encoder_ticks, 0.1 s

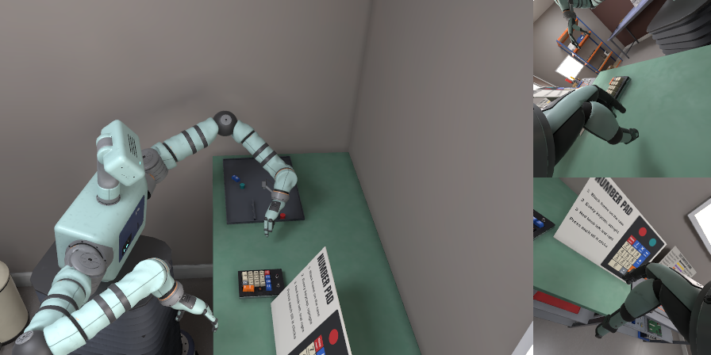R joints 75 103 -38 136 -120 90 -147, 420 -282 224, 0 0 -100, 100 0 0, 81, tips 13 -10 103, 18 89 104, 3 90 105. L joints 109 71 -123 85 -28 68 55, 510 245 59, -1 -16 -99, 13 98 -16, 22, tips 12 -16 104, 13 -63 105, 6 -37 62. Torso joints 201. Camera 723 -985 1331, -14 76 -63, 98 21 3
2896,3223,1611,3592,684,3070,377,81,13,-10,103,18,89,104,3,90,105,3292,2857,646,3017,1734,2818,2668,22,12,-16,104,13,-63,105,6,-37,62,201

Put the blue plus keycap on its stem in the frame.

2896,3222,1611,3591,683,3071,377,81,13,-10,103,18,89,104,3,90,105,3281,2897,630,2968,1642,2969,2536,21,12,-16,104,13,-63,105,5,-37,62,201
